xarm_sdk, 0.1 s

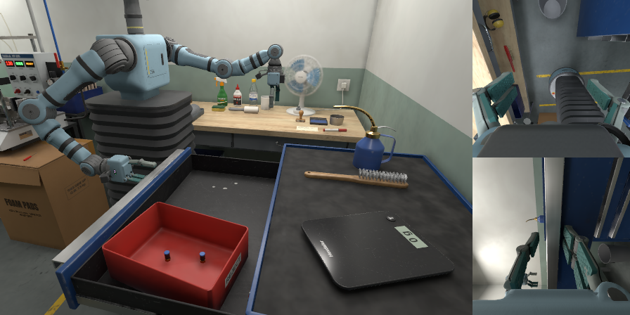R 221 -342 919, 100 0 0, 0 0 -100, 44. L 553 212 1034, 0 0 -100, 0 -100 0, 120. Camera 689 -1040 1339, -22 88 -42, 97 24 -1
right.set_servo_cartesian([221.0, -341.6, 919.0, -89.9, -0.1, -89.9])
right.set_gripper_position(311)
left.set_servo_cartesian([552.7, 212.4, 1033.5, -180.0, 0.1, 0.0])
left.set_gripper_position(850)

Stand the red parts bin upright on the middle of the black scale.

right.set_servo_cartesian([199.1, -358.6, 927.8, -87.7, -3.1, -89.1])
left.set_servo_cartesian([551.9, 212.0, 1034.1, -180.0, 0.0, 0.0])
